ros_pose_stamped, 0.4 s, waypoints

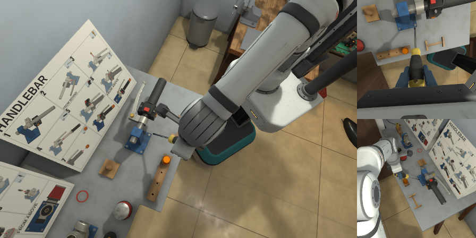R 532 92 200, -5 -7 -100, -86 -51 8, 32. Camera 685 174 745, -30 -26 -92, -85 52 13
pose: {position: {x: 0.5317, y: 0.0923, z: 0.1999}, orientation: {x: 0.868, y: -0.495, z: -0.003, w: 0.043}}
gripper: {position: 0.0323}

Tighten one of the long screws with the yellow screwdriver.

pose: {position: {x: 0.5433, y: 0.0752, z: 0.2075}, orientation: {x: 0.898, y: -0.439, z: 0.002, w: 0.004}}
gripper: {position: 0.0000}
